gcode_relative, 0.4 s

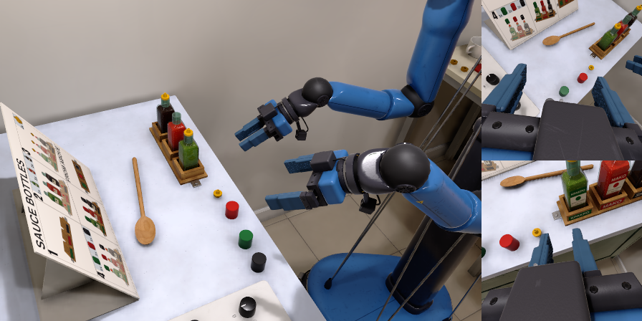R 519 -311 114, 80 -17 -57, -20 -98 0, 30. L 609 -18 275, 51 -65 -57, -79 -62 0, 94. Base. Camera 999 425 876, -40 -61 -69, -88 48 8

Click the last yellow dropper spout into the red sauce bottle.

T1 G91 G1 X16.1 Y19.9 Z-9.0 A0.3 B0.7 C3.0 S30.3
T2 G91 G1 X0.3 Y0.1 Z-0.2
M100 (base) 1.0 0.4 0.0
